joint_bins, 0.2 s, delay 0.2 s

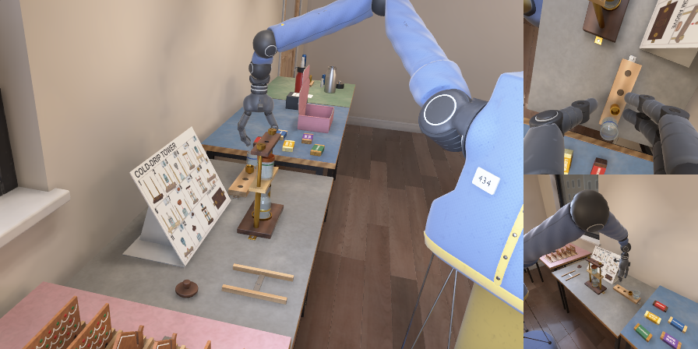R joints 31 127 -56 107 -63 24 113, 296 -877 195, 0 1 -100, 90 -44 -1, 43, tips 0 -33 177, 15 32 178, -15 32 178. Torso joints 554. Base. Camera 1035 493 744, -45 -80 -40, -88 47 6

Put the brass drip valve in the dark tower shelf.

129 120 116 117 137 125 122 72 128 128 128 128 128 128 128 128 128 128 128 128 128
